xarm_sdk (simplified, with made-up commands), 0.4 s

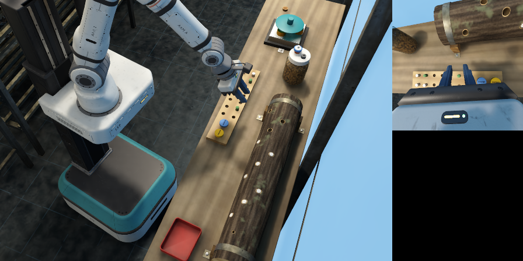R 522 236 124, 47 23 -85, 23 -96 -14, 26. Base. Camera 839 -567 1161, -30 47 -83, 84 54 0
arm.set_servo_cartesian([521.6, 235.9, 123.9, -170.9, -30.4, 8.7])
arm.set_gripper_position(201)
base.move(0.0, 0.0, 0.0)

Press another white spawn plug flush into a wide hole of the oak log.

arm.set_servo_cartesian([475.8, 314.8, 110.1, -173.9, -13.7, 9.9])
base.move(-0.1, 0.0, 0.0)
